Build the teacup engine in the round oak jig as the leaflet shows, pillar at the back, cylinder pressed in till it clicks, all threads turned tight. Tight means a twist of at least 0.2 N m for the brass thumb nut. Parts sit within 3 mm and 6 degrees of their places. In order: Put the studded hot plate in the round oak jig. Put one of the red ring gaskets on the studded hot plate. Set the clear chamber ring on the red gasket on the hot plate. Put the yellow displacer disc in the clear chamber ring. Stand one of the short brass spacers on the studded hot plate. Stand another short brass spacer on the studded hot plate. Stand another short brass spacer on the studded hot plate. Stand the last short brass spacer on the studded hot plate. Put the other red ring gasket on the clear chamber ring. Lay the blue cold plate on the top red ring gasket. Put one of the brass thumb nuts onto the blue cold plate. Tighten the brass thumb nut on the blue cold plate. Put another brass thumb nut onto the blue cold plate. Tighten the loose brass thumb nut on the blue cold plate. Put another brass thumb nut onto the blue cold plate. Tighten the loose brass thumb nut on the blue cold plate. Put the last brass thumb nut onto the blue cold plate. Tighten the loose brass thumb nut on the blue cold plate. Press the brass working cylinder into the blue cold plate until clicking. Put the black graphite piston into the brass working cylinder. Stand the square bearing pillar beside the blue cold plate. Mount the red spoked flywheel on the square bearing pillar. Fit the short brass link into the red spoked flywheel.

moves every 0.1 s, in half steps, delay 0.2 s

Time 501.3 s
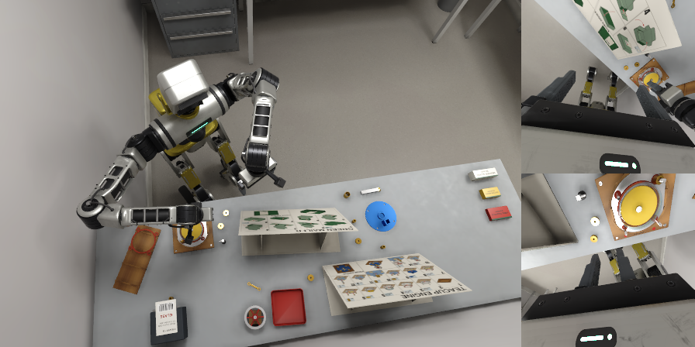C569 R450790320508598519400506507030e375734309 L500744337500600500422500437110e505705407

R527482520490570513500
R526484519492566511500e539456519
R524486518491560508500
R524486515491554506500
R518488513492546507500
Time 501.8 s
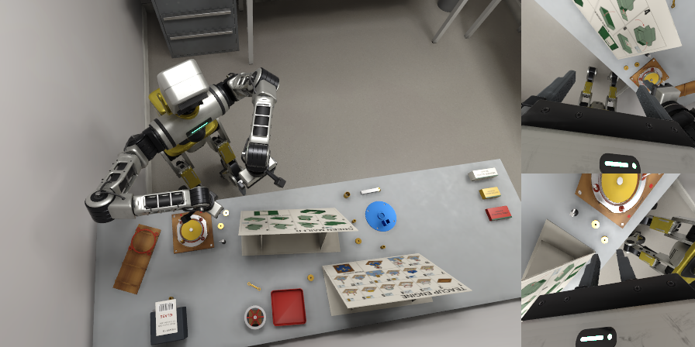C569 R458786325503600507424497565030e386723313 L500745337500600500422500437110e505705407

R514490511494538505500
R511494508494528501500
R506496505497518500500
hold
hold
